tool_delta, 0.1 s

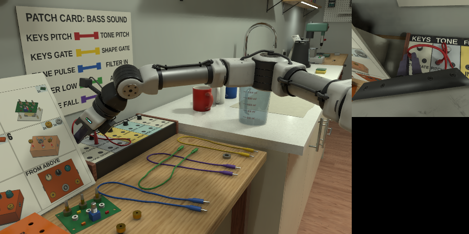R -265 287 712, -68 72 15, 21 0 98, 9. Base. Camera 342, 0 30 95, 100 0 0

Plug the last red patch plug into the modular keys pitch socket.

R496500504500500500491 B500500500
